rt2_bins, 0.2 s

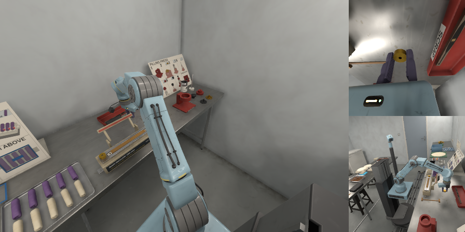R 638 -150 63, 1 0 -100, 97 25 1, 26. Base. Camera -2 121 550, 53 -58 -62, -74 -68 0

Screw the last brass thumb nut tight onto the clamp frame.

0 117 127 161 128 128 173 255 128 128 128
